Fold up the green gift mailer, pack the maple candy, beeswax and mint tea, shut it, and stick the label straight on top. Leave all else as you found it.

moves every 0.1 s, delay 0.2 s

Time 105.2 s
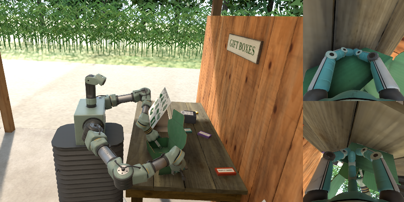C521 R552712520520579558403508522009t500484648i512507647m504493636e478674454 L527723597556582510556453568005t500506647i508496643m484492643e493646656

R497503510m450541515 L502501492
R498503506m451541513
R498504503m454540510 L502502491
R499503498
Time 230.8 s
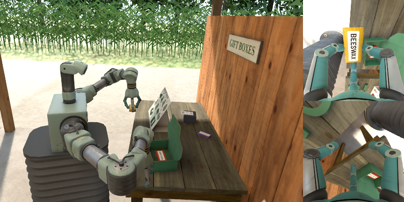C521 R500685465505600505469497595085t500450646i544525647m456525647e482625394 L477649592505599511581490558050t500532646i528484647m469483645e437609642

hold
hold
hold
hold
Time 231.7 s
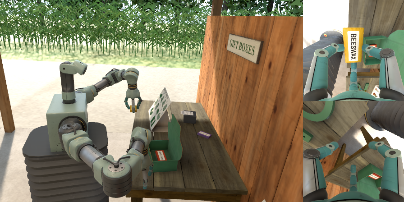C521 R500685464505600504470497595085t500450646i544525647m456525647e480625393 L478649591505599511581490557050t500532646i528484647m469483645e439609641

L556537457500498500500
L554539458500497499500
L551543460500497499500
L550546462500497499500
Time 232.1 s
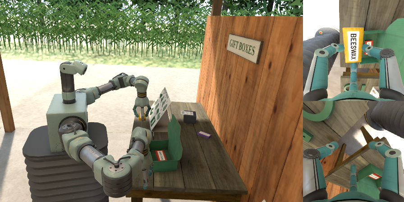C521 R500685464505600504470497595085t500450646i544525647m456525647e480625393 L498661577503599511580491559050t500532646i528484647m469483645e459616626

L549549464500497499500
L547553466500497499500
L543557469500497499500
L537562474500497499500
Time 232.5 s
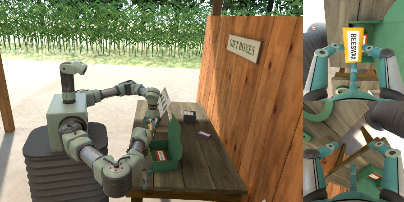C521 R500685464505600505470497595085t500450646i544525647m456525647e480625393 L512673567503599511579491561050t500532646i528484647m469483645e468623615

L527562481e511546467
L517561488m504502499
L508555494
L503548498
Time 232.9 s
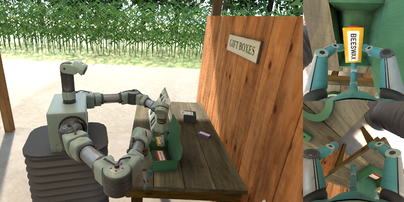C521 R500685464505600505470497595085t500450646i544525647m456525647e480625393 L527695557503599512576491564050t500532646i528484647m469483645e476639600

L500538500
L499528501500500499500
L498516501
L498507501
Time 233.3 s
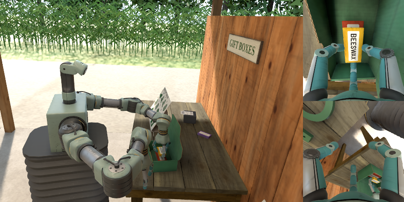C521 R500685464505600505470497595085t500450646i544525647m456525647e480625393 L528710556503599512576490564050t500532646i528484647m470483645e475648598

hold
hold
hold
hold
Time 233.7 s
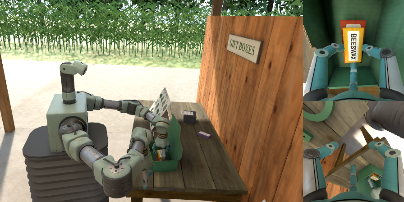C521 R500685464505600505470497595085t500450646i544525647m456525647e480625393 L528713556504599512576490564051t500533647i529483647m469483645e475649598

Lt500492498i493508497m502502499
Lt500497499i498503499m501501500
Lt500501500i501500500m499500500
Lt500502500i502499500m498499500
Lt500503500i503499500m497498500
Lt500504500i503498500m496498500
Lt500510500i508496500m491494501
L499499500t500508500m490494501
Lm489493501
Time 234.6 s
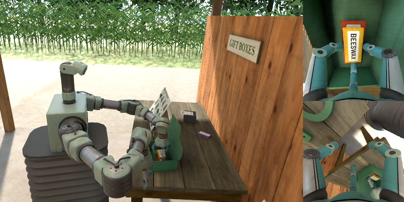C521 R500685464505600505470497595085t500450646i544525647m456525647e480626393 L528713556504599512576490564062t500539647i533481647m466480645e475649598

Li502499500m490494501
L499498500m492495501
L499489501m500500501
L499477501m506504500
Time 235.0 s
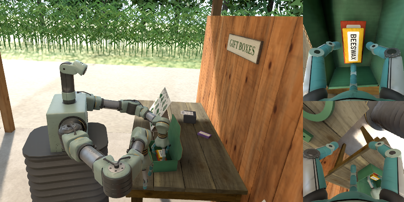C521 R500685464505600505470497595085t500450646i544525647m456525647e480626393 L528714556504599511576490564077t500544647i538478647m454474647e475650598

L498467501m508504500
L498463501
L498463501
L499465501m501501500
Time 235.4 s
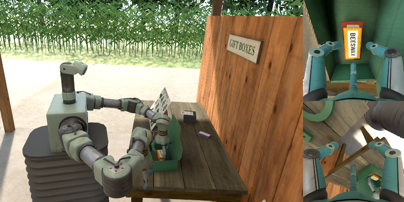C521 R500685464505600505470497595085t500450646i544525647m456525647e480626393 L528707556504599512576490564073t500544647i538478647m460477647e475646599

L499474500
hold
hold
hold
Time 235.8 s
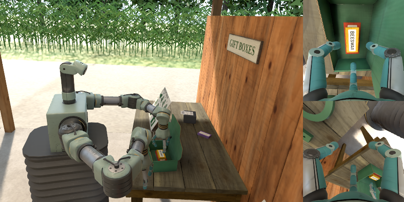C521 R500685464505600505470497595085t500450646i544525647m456525647e480625393 L528697556504599512576490564072t500544647i538478647m462478647e476638600

hold
R510483511502485499500t500504501i496498500m504499500 L484486512497508500500t500496500i496502500m504502500
R523469522504470498500t500512501i490494500m510495500 L471474525494518500500t500489500i491505500m510506500
R535463534506455496500t500512500i490494500m510494500 L464463540491528499500t500496499i495503499m505503499
R540468540506447495500t500512500i489494500m510494500 L465460549489535498500t500498500i498501500m502501500
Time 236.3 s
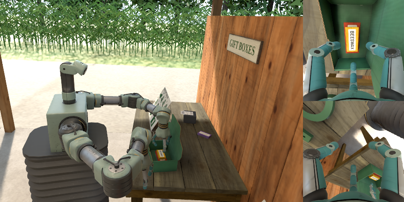C521 R500685464505600505468497595083t500451646i543525647m457525647e480625394 L528696556504599511577490563070t500543647i537479647m462478647e476638600

R543477542507444493500t500503499i496498499m504498499 L473459554488540497500t500499500i499501500m501501500
R545483542508442491500t500507498i492496498m508495498 L479460556488542495500t500494499i494503499m506504499
R545487541508442489500t500501500i499499500m501499500 L487461558488543493500t500497500i497501500m503502500
R545489541508442488500t500504499i496498499m504498499 L493462560488544491500t500498500i497501500m503501500
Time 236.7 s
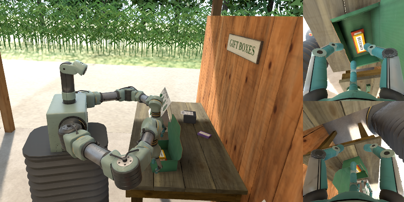C521 R514674478504599515420494560056t500464646i531518646m468518646e490625404 L516683571508600497595493529056t500536646i531482647m468482647e461631626

R544491541508443486500t500500501i500500501m500500501 L500464562489544489500t500495499i494504498m506503498
R544492541509444485500t500502500i497498500m504498500 L507466563489544487500t500499500i498501500m502501500
R544494541509444483500t500499501i501501501m499501501 L516471562489543486500t500501501i502499501m498499501
R545495541509445481500i501500500m499500500 L524476559490541484500
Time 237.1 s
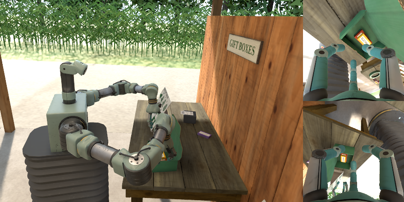C521 R528671492502596527400502501049t500468646i528516646m471516646e498631415 L514672589512597479597484484044t500531646i526485645m474485645e446627639

R545496541509445479500m499501500 L535484551491538484500
R545497541509446477500 L545493541492534484500
R544497540509446476500 L553505522494527486500
R542498538509450476500 L554515505496519490500
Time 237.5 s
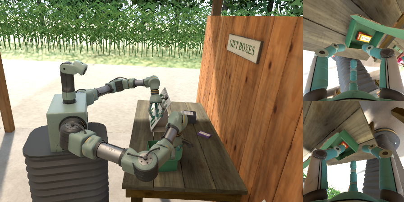C521 R542669506501593538419522446050t500467647i529516646m471516646e505639430 L522665608515592463578466447050t500533647i528484647m472483647e445624640

R530499527507463482500 L539515496
R516499515504479489500 L521510494500505497500
hold
R498497501
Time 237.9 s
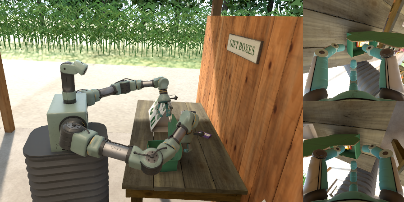C521 R553669517499589546458542419050t500467647i529516646m472517646e508643443 L536668611516588455562456435050t500533647i529483647m471483647e457624630

hold
hold
hold
hold
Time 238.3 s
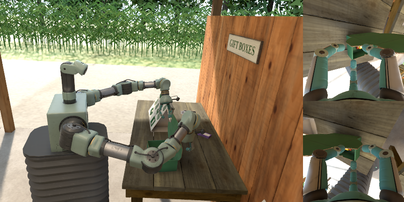C521 R554669519500588547466545417050t500467647i529516646m472517646e508644445 L538669611516588455560455434050t500533647i529483647m471483647e458625628

R500499499 L499500497
hold
hold
R499498499
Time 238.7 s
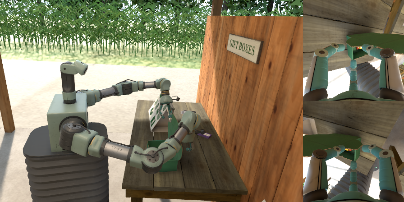C521 R555669519500588547466545417050t500467647i529516646m472517646e508644445 L539669611516588455560455434050t500533647i529483647m471483647e459625628

hold
hold
R498508506t500505500i496498500m504498500 L501508491500500499500t500494500i495503500m505503500
R498517514500499499500 L503517483500501499500
R498526520t500505500m504497500 L505525475t500494500i495503500m505503500
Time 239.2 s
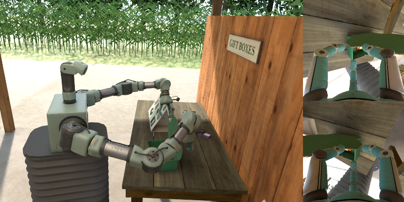C521 R555669519500588547466545417048t500468647i528516646m472516646e508644445 L539669610516588455560455434048t500532647i528484647m472484647e459625628

R498526522t500505500i496498500m504497500 L506527474500502499500t500494500i495503500m505503500
R498520516t500505500i496498500m504497500 L504519480t500494500i495503500m505503500
R498510509t500505500i496498500m504498500 Lt500494500i495503500m505503500
Rt500505500i496498500m504498500 L499502495t500494500i495503500m505503500
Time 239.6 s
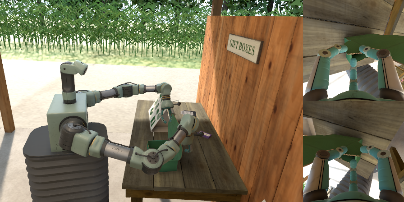C521 R555677525500588547467545417036t500475647i523513646m478513646e508649449 L541678603516588455559455433032t500523647i521488647m479488647e461630626

Rt500505500i496498500m504498500 Lt500494500i495503500m505503500
Rt500505500i496498500m504498500 Lt500494500i495503500m505503500
Rt500505500i496498500m504498500 Lt500494500i495503500m505503500
Rt500505500i496498500m504498500 Lt500494500i495503500m505503500
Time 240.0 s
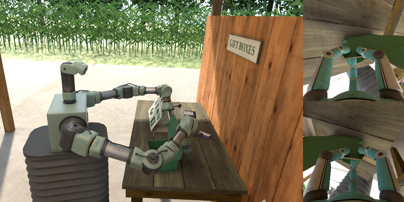C521 R554678526500588547467545417024t500482647i519511646m482510647e508650450 L542678602516588455559455433018t500516647i515491647m485491647e461631626

Rt500505500i496498500m504497500 Lt500494500i495503500m505503500
Rt500505500i496498500m504497500 Lt500494499i495503499m506503499
Rt500505500i496498500m504497500 Lt500494499i495503499m502501499
Rt500505500i496498500m505498500 Li495503500
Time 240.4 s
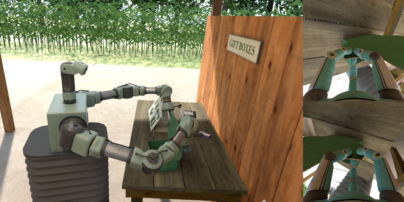C521 R555679526500588547467545417013t500488647i514508646m487507647e508650450 L542679602516588455559455433005t500509647i510494647m489494648e461631626

R498498499500501500500t500505500i496497500m505498500 L497499500500499500500
R494499499501508502500t500505499i496497500m500500499 L493499499499492502500t500496498i496502498m506504497
R489499498502517504500t500504499i496497500m500500499 L488499498498483504500t500490494i490506492m513508492
R484500498503524506500i496498500 L484499496496475505500t500485491i483510487m519512488
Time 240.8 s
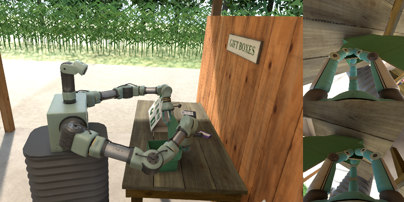C521 R554678526501588548466545417005t500492647i510506647m489507648e508650450 L541679602517588455560455434002t500507647i507496648m489493647e460631626

R481499499504529507500t500501500i495497500 L481499495495471506500t500484491i482510487m520512487
R479500501505532509500t500503498i496498498m504498498 L480499493493468507500t500490494i488507492m514509492
R478501503506534510500t500509496i490495494m510494495 L479500491491466508500t500490494
R478501504507536511500t500513493i484492489m515490491 L480500489490463509500t500489494i486507491m514510491
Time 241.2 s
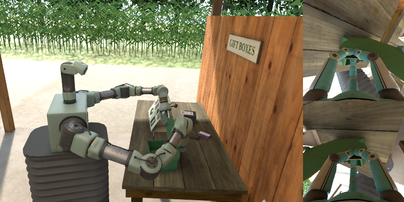C521 R550679525508587549441544433003t500493647i508504648m489507647e506652443 L537679601524587457578456456000t500506646i507497646m492493646e452635634

R478501506508538511500t500515491i480490486m517488489 L480501487489462509500t500488493i483508489m514512490e478519516
R478501509509540512500i480490486m515487489 L482501485488460509500t500486492i481508488m516514489e481522512
R479501512510541512500t500515491i479490486 L484501482487459508500i480508487m516515488e483520510
R481502514512541512500i480490486m515486489 L487501480485459508500e487520506
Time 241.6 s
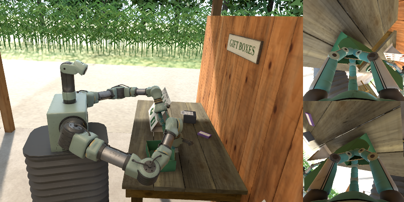C521 R544679526519585549415539465000t500496646i508503647m493508645e504653437 L531679599534585459592461496000t500505646i508498646m493493646e443640641

R483502516513541512500 L489502480484459508500i481509487
R485503517515540511500 L490503479483460507500m517514487
R486504518515538510500 L491504479483462505500
R485506517514533507500 L491506479485467503500
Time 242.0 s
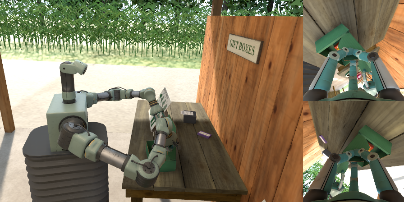C521 R539680529529582549405530505000t500496646i508503646m492508646e504654436 L528680594544582463588470537000t500505646i508498646m492493647e439644643

R484508516512526505500m517486487 L489508481487473501500
R482511511509517502500 L486511485491482499500
R481514506506509499500m519487486 L484513489495491498500m521513486
R480517503503503497500 L482517492497497497500t500485491m521513485
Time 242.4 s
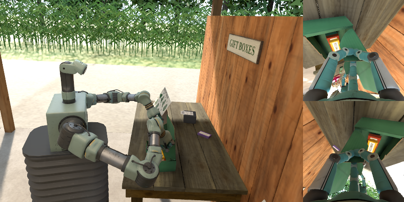C521 R536681533541578548412520543001t500495646i507503646m489508647e504656438 L526681589555578469569480570001t500506646i507498646m490493648e436650643

R480519501501501496500 L482519493499499497500
R481521500501500497500 L482521494499500497500
R482523499501499497500 L483523495500501497500
R484525498501499497500i482489487 L484525496500502497500
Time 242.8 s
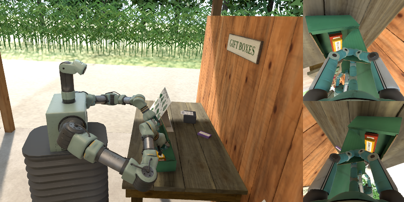C521 R529686533547574548416521549001t500496646i506504646m489508648e501662438 L520686587560574471563479575001t500505646i506497646m490492648e429656645

R485525497500498497500m520487486 L485525497500502497500
R487526497500497497500 L486526498500503497500
R488524496500497497500 L488524499501503497500
R492518497500497498500 L491518499
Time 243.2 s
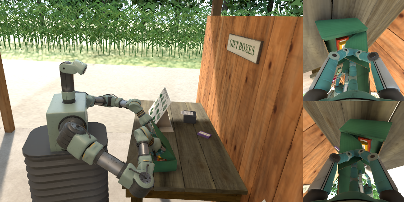C521 R524693532549572549416524549001t500496646i507504646m490508647e498669436 L515693586562572470563476574000t500505646i506497646m491492648e423661646

hold
R498504499 L498504499500501500500
hold
hold
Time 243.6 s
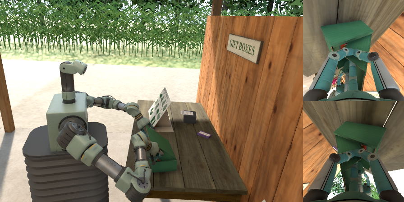C521 R523698531549571550416525547001t500496646i507503646m490509647e495673434 L513698586563571470564474573000t500505646i507498646m491492648e420663647

R499500500
R499499500t500508496i490495494m510493494
R498498500500499500500t500500499i499500500m501500500
R497497500t500498500i501501500m499501500
R497496499501498499500t500497500i502501500m498501500
R490494497t500497500i503502499m497502499e498503497
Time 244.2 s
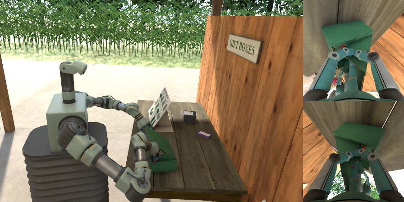C521 R522698531549571550415526547003t500495646i508504647m489509648e495673434 L513698586563571470564474573000t500505646i507498646m491492647e420663647

R479490495t500490500i506504500m493503500e498502497
R474488486t500484499i514509500m487506500e497498490
R478487472t500478499i522515499m481509500e492493474
R486482461497501506500t500476500i527518498m478511499
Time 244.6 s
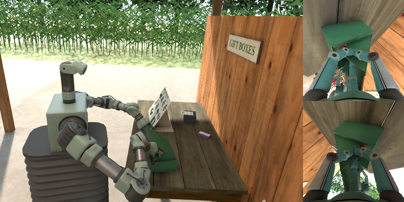C521 R519696531549571551415526546016t500487646i514506646m484511647e495673433 L513698586563571470564474573000t500505646i507498645m491492647e420663647

R489472457493502515500t500473501i524514500m476512500
R491454463489506523500t500476501i517510501m480511500
R492437473486510526500t500485500i509505501m489506500
R493428491485514526500m497502499
